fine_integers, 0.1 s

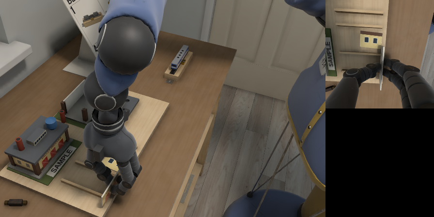R 664 237 48, 0 0 -100, -95 32 0, 0, tips 0 -6 176, 15 14 178, -15 14 178. Camera 562 670 667, 0 -74 -67, -100 -6 6
66423,23730,4763,-18308,25461,2,0,0,-638,17582,1517,1420,17774,-1517,1429,17779

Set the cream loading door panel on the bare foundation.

66855,22458,6805,-18302,25452,4,0,0,1014,16731,1517,18,17223,-1517,78,17229
